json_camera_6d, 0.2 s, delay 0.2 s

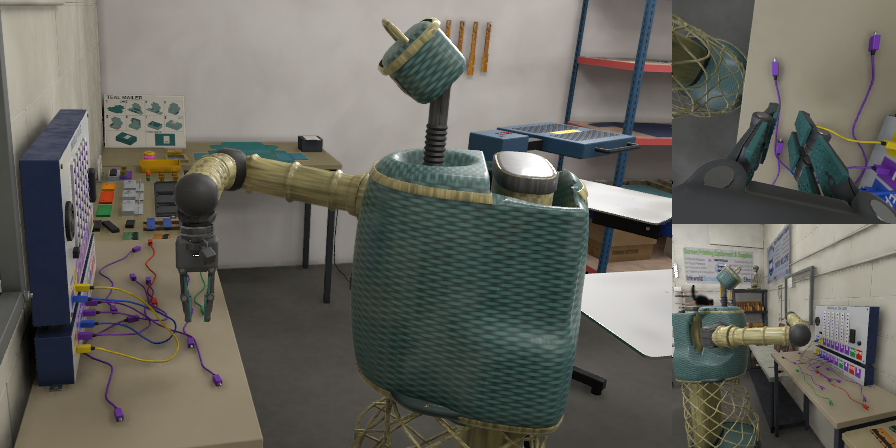R -276 171 1333, -2 99 17, -98 1 -18, 24. Base. Camera 694, 5 -95 -30
{"arm": {"position": [-0.276, 0.171, 1.333], "rotation": [0.180, 0.172, -0.969, -0.983, 0.007, -0.181], "gripper": 0.024}, "base": [0.000, 0.000, 0.000]}

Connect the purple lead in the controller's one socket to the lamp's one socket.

{"arm": {"position": [-0.242, 0.243, 1.312], "rotation": [0.437, 0.156, -0.886, -0.899, 0.085, -0.429], "gripper": 0.024}, "base": [0.000, 0.000, 0.000]}
